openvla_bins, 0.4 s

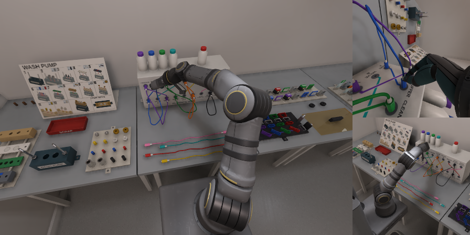R -108 -155 753, -25 -5 97, -93 28 -23, 0, tips 15 32 104, 15 42 105, 5 37 56. Base. Head -10 51. Camera 675, 0 -63 -78

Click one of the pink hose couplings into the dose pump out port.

130 127 116 128 128 128 33 128 124 128 127 134 127 128 128 130 128 128 128 128 128
